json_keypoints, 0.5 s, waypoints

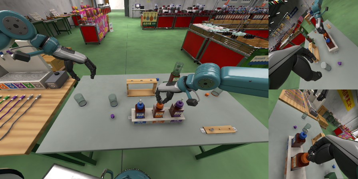R 473 -63 972, 1 0 -100, 46 89 0, 4, tips 16 37 125, 25 56 126, 7 56 126. L 437 309 1093, 0 0 -100, -57 82 0, 44, tips 15 -17 124, 24 -77 125, 7 -76 125. Base. Head 12 45. Camera 157 17 1341, 70 15 -70, 21 -98 0
{"right": {"points": [471.8, -62.5, 1092.5, 467.3, -73.5, 972.5, 478.4, -52.3, 972.5], "thumb": [16.1, 37.1, 125.1], "index": [25.0, 56.4, 126.1], "middle": [6.6, 55.6, 125.5]}, "left": {"points": [436.9, 309.4, 1213.0, 418.8, 335.6, 1092.9, 455.6, 282.9, 1093.1], "thumb": [15.3, -17.2, 124.2], "index": [24.0, -76.6, 125.2], "middle": [6.5, -76.4, 125.4]}, "base": [0.0, 0.0, 0.000], "head": [0.210, 0.778]}

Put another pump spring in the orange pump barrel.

{"right": {"points": [471.8, -62.5, 1092.5, 466.7, -74.6, 972.5, 478.9, -51.2, 972.5], "thumb": [16.2, 36.1, 125.1], "index": [24.8, 57.6, 126.2], "middle": [6.7, 56.7, 125.6]}, "left": {"points": [436.9, 309.4, 1212.9, 418.7, 335.7, 1092.9, 455.8, 282.8, 1093.0], "thumb": [15.4, -17.3, 124.3], "index": [24.0, -76.7, 124.9], "middle": [6.4, -77.1, 125.7]}, "base": [0.1, 0.0, 0.000]}
